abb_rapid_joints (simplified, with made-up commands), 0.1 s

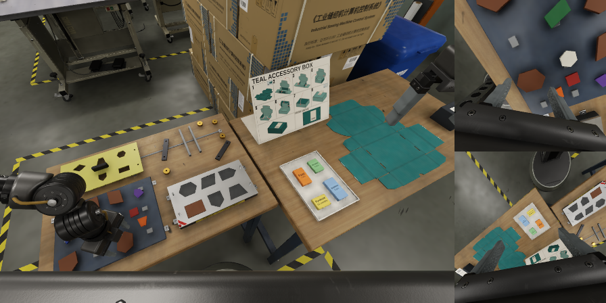R joints -14 141 27 128 -58 39 158, 382 -361 485, 0 0 -100, 0 100 0, 110. L joints 70 58 -122 130 -54 -38 50, 266 350 55, 0 0 -100, 97 -23 0, 74. Torso joints 865. Base. Head 0 54. Camera 121 2 743, 58 0 -81, 0 -100 0
T_ROB_R: MoveAbsJ [-14.0,140.8,26.7,127.6,-57.9,39.2,158.2], v10, fine, tool0;
T_ROB_R: g_MoveTo 110.0;
T_ROB_L: MoveAbsJ [70.0,57.6,-122.5,129.7,-54.3,-38.4,49.6], v10, fine, tool0;
T_ROB_L: g_MoveTo 74.3;
Set_torso [865.2];
Set_base [0.0,0.0,0.0];
Set_head [-0.1,54.4];

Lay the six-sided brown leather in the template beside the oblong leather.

T_ROB_R: MoveAbsJ [-13.8,140.8,26.8,127.8,-57.9,39.2,158.4], v20, fine, tool0;
T_ROB_L: MoveAbsJ [69.2,57.3,-122.4,129.0,-53.7,-38.9,48.9], v50, fine, tool0;
Set_base [-0.1,0.0,0.0];
